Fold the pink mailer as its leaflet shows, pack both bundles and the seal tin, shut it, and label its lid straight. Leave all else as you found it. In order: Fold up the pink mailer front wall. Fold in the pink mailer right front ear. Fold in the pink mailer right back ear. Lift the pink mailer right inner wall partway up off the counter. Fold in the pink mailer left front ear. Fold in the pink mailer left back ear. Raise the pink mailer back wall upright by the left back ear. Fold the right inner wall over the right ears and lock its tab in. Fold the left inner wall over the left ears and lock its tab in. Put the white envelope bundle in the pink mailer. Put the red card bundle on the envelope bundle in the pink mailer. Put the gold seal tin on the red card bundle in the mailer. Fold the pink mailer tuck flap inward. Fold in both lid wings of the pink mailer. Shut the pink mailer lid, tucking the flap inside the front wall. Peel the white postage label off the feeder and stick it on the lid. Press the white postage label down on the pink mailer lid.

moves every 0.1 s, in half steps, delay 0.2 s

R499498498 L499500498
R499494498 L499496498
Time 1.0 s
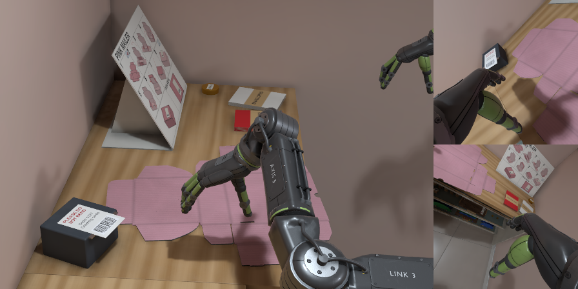C529 R631674649500600500403500525096t515488623i521606624m504606625r487607622l472604602e706668613 L508688526500600500597500475096t515512623i521394624m504394625r487393622l472396602e543666448

R499484498e500486500 L499484498e501486502
R500470497e500474500 L499470498e501472502
R500458497e497466502 L500458497e500464503
R499456498e498462504 L500458497e500462503
R499454498e498458501 L499456498e500458503
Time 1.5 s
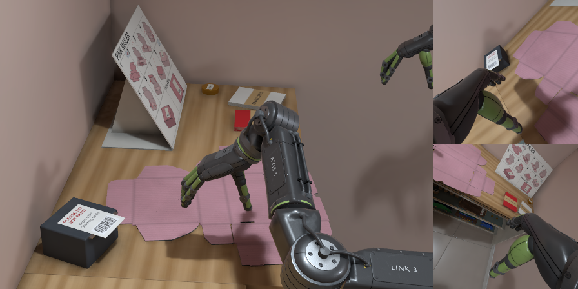C529 R631670649500600499403500525096t515488623i521606624m504606625r487607622l472604602e706665613 L508684526500600500597500475096t515512623i521394624m504394625r487393622l472396602e543663448

R499456498e500460500 L499458498e501458502
R499464498e500466500 L499466498e501466502
R499472498e500472500 L499474498e498472501
R499464498e500466500 L500466500e498464501
R499456498e500458500 L500456500e500456500
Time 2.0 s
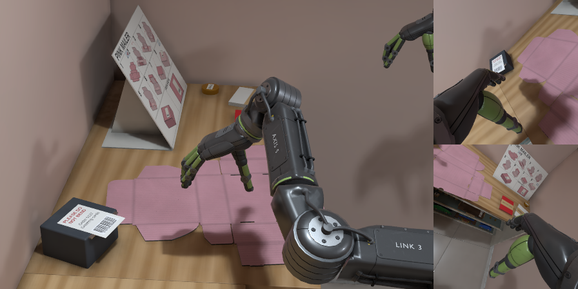C529 R631659649500600499403500525096t515488623i521606624m504606625r487607622l472604602e705654613 L508673526500600499597500475096t515512623i521394624m504394625r487393622l472396602e543653448

R500454497e500458500 L500456497e501456502
R500462497e500464500 L500462497e500464500
R500460497e500462500 L500460497e500464503
R499460498e502460499 L499460498e500462503
R499464498e503462498 L499466498e500462500
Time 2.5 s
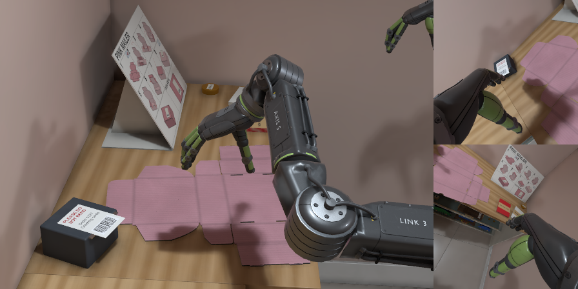C529 R631648649500600499403500525096t515488623i521606624m504606625r487607622l472604602e705644613 L508662526500600500597500475096t515512623i521394624m504394625r487393622l472396602e543642448

R500472497e505468497 L500476497e499468498
L500488497
hold
hold
hold
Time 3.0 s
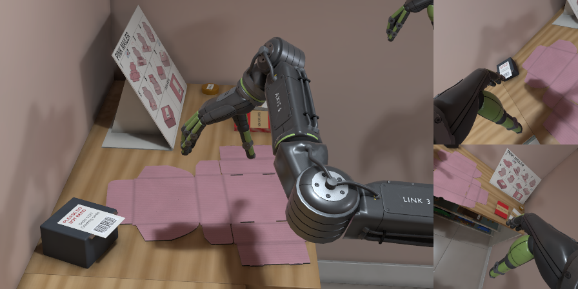C529 R631642649500600499403500525096t515488623i521606624m504606625r487607622l472604602e706635613 L508656526500600500597500475096t515512623i521394624m504394625r487393622l472396602e543634448

hold
hold
Li499500500m500504500
Li498500500m500524497r500516501l500505502
Li496500500m501550480r500544493l502529507
Li495500500m502555456r502562465l506558491
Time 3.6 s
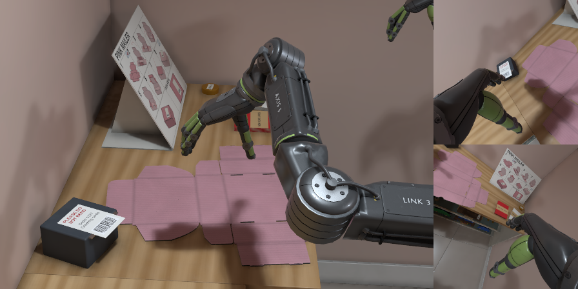C529 R631642649500600499403500525096t515488623i521606624m504606625r487607622l472604602e706635613 L508656526500600500597500475096t515512623i521394624m504397625r487394622l472396602e543634448

Lm502534457r503547448l507558463
Lm501512474r502519457l505532455
Lr501503481l501507467
Lm500501495l500500490
Lr500500498l501500498
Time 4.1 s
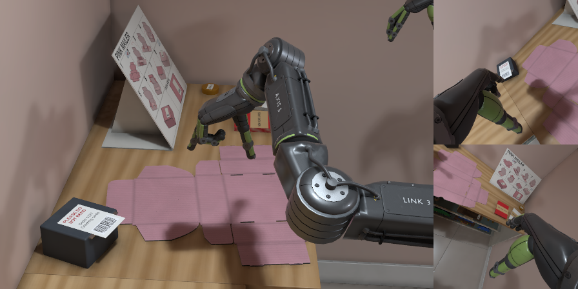C529 R631642649500600499403500525096t515488623i521606624m504606625r487607622l472604602e706635613 L508656526500600500597500475071t515512623i515396624m506456579r490459571l479462568e543634448

Ri499500500m500496500 Lr500500498l500500498
Ri497500500m500476497r500484501l500495502 Lr500500498l500499497
Ri496500500m501449480r500456492l502471507 Lr500500498l500500498
Ri495500500m502445456r502438465l506442491 Lr500500498l500500499
Rm502466457r503453448l507442463
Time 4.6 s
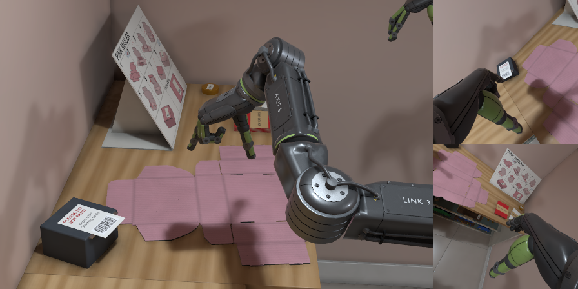C529 R631642649500600499403500525095t515488623i519606624m504590624r487597623l472600604e706635613 L508656526500600500597500475071t515512623i515396624m506456575r490460568l479461560e543634448

Rm501488474r502479458l505468455
Rm501498492l501493470
Rm500499495l500501487
Rr500500498
Rr500500498l500501497
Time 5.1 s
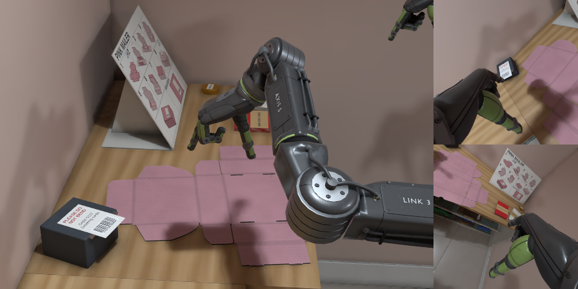C529 R631642649500600499403500525072t515488623i515605624m506544578r490539570l478539564e706635613 L508656526500600500597500475071t515512623i515396624m506456575r490460566l478461560e543634448

Rt500501501i500498501r500501497l500500499
R479506480501498504500t500512502i500490502 L500508497500510500500
R446522457502496510500t500512501i500488501 L502524499500524500500
R425532442502496513500t500513501i500491501 L500534497500532503500
R420536439500496514500t500506502i500494502m500500499r500500499l501500499 L502536499500534503500
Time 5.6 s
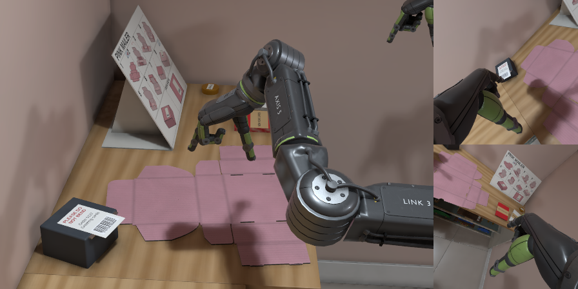C529 R627643647498600500403498524063t515493624i515599625m506543575r490540567l478539560e706636613 L508657526500600499595500470071t515512623i515396624m506456575r490460566l478461560e543634447

R422536437501496516500t500498499i500497500 L502536499501534502500
R423536439501496516500t500498499i500497500 L503536500500536500500
R423536439501496516500t500508501i501486499m500500498r500500498l500500498 L502536499498536501500
R422536437501496516500t500500499i500500499m500500501r500500501l500500501 L502536499500534503500
R423536439501496516500m500500501r500500501l500500501 L502536499501534502500
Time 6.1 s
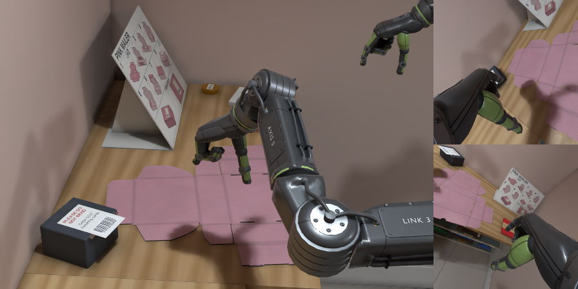C529 R605654631484599501403484520051t515500625i515590626m506543574r490540566l479539559e705639614 L509668527498600499580501440071t515512623i515396624m506456575r490460566l478461560e543643441

R425536438501496516500e463500531 L503534500500534500500
R421538446503494518500t500501499e451504539 L502534499498534501500e502516489
R415538462503494518500t500506501i500493501m500500499r500500499l500500499 L502534499500534503500
R423532471501496516500t500503500i500501500m500501500r500500499l501500500 L503536500501534502500
R441524475502496513500m500500501r500501500 L503536500500536500500
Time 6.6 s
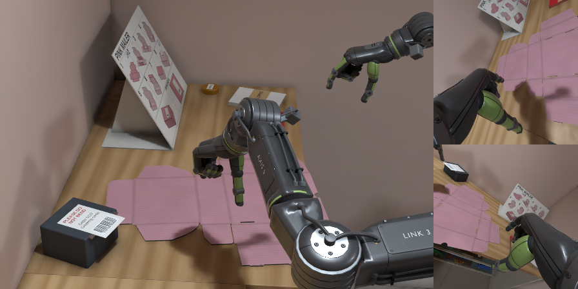C529 R582665616470595502406470515050t515502624i515590625m506543574r490540566l479539560e695638623 L509678527496600499556501417071t515512623i515396624m506456575r490460566l478461560e544649437

R454518476502498510500m500500501r500500501 L503534498498536501500
R457518477502498510500 L503534498500534503500
R456518472501498512500 L504534499500534503500
R458520468501498512500 L504534499500536503500
R459520465502496510500 L503536500501536502500
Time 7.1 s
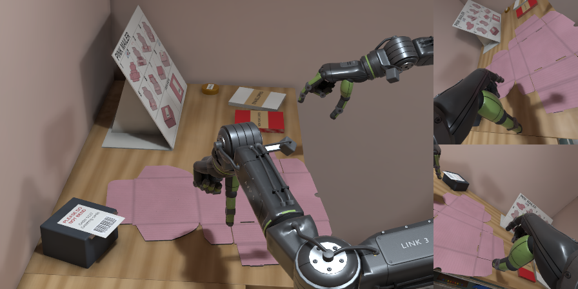C529 R566672609459591502409459512048t515504625i515590625m506544575r490540567l479539560e681640631 L509688527495600500526501403071t515512623i515396624m506456575r490460566l478461560e545656436

R460518464502496510500 L502534499500534500500
R462518460501498512500 L503534498498534501500
R463518455501498512500 L503534498500534503500
R467520452502498510500 L504526499500526503500
R468520451502498510500
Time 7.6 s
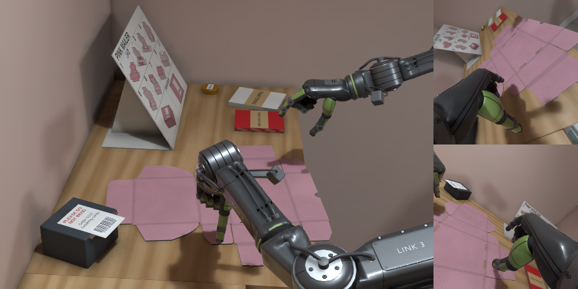C529 R554678599450587502414450509048t515504625i515590625m506544575r490540567l479539560e666642636 L510698528494600501492500400071t515512623i515396624m506456575r490460566l478461560e546661439

R471518447501496512500 L500500497500502500500
R474518442501496512500
R479520439501498512500e430522498
R481520438501498512500e429526493
R487518436502496510500
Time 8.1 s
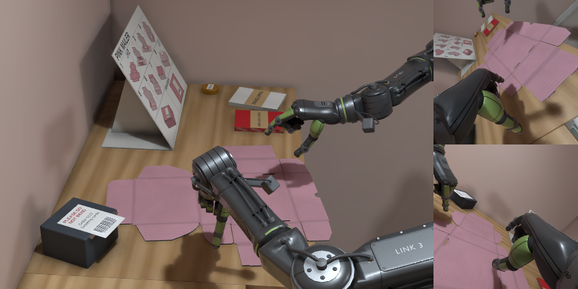C529 R545684585442581501419442506048t515504625i515590625m506544575r490540567l479539560e649648638 L510701528493600501484500401071t515512623i515396624m506456575r490460566l478461560e546663441

R499522435502496510500 L503498498
R507520434501498512500
R510522434501498512500
R517522437502496510500
R526522443502496510500
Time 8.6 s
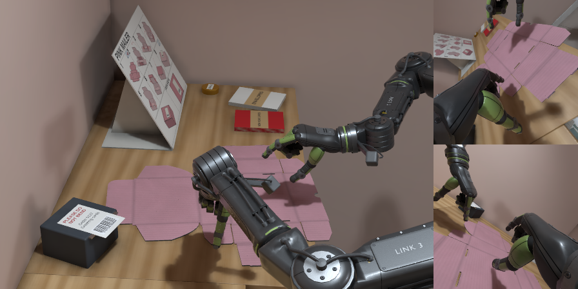C529 R543690567433575500425433503048t515504625i515590625m506544575r490540567l479539560e631658634 L510701528493600501484500401071t515512623i515396624m506456575r490460566l478461560e546663441

R534520447501496512500e476544476
R537520448501498512500e476548473
R527514462500498507500e482534478
R512506482e493514490
hold
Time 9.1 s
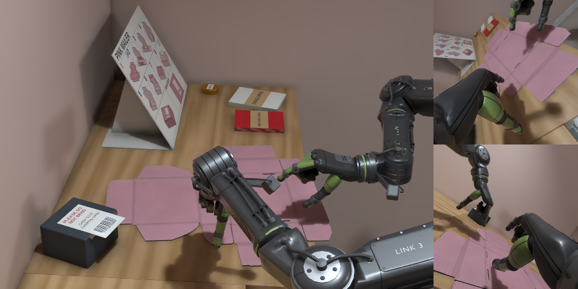C529 R550696552426567499433426500048t515504625i515590625m506544575r490540567l479539560e623672628 L510701528493600501484500401071t515512623i515396624m506456575r490460566l478461560e546663441

hold
R502498499
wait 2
R503496498 L503496498
hold
R502498499501500502500
hold
